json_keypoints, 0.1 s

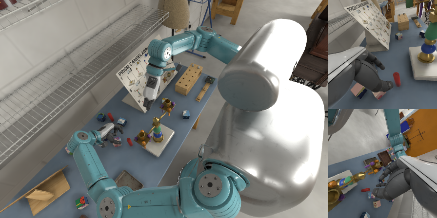R 423 36 307, 18 7 -98, -28 96 2, 17, tips 15 25 124, 16 69 125, 7 44 71. L 532 176 113, -38 -20 -90, -47 88 0, 24, tips 15 -19 125, 16 -74 126, 6 -44 74. Base. Camera 145 347 875, 31 -46 -83, -85 -52 -3
{"right": {"points": [400.7, 27.5, 424.5, 427.9, 18.8, 306.6, 417.6, 53.9, 307.3], "thumb": [14.8, 24.9, 124.2], "index": [15.6, 68.9, 125.3], "middle": [6.6, 44.1, 71.1]}, "left": {"points": [577.7, 199.3, 221.2, 521.7, 195.2, 112.9, 542.4, 156.1, 112.7], "thumb": [15.2, -19.3, 124.7], "index": [15.6, -73.6, 125.8], "middle": [6.1, -43.5, 74.0]}, "base": [0.0, 0.0, 0.000]}

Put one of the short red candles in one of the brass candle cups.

{"right": {"points": [411.1, -21.4, 437.0, 433.3, -34.6, 318.4, 426.6, 1.6, 318.8], "thumb": [14.9, 24.7, 124.2], "index": [15.5, 69.2, 125.3], "middle": [6.6, 43.6, 73.7]}, "left": {"points": [576.9, 200.3, 219.0, 522.5, 194.6, 110.2, 541.6, 158.6, 110.2], "thumb": [15.2, -21.6, 124.7], "index": [15.6, -72.7, 125.8], "middle": [6.1, -43.5, 75.0]}}
